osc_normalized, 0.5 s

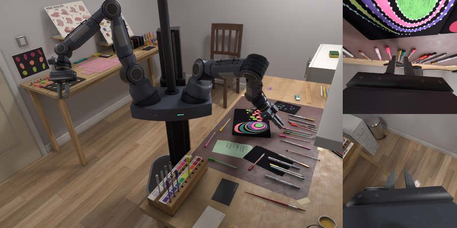R 313 -480 347, 61 2 -80, 3 -100 0, 24. L 184 591 47, 31 63 -71, -90 45 0, 20. Base. Camera 1304 171 820, -85 -12 -51, -8 99 -10

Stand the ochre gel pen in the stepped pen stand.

[0.000, 0.000, 0.000, 0.000, 0.000, 0.000, 0.56, 0.015, 0.034, -0.159, 0.000, 0.000, 0.000, 0.71, 0.000, 0.000, 0.000]
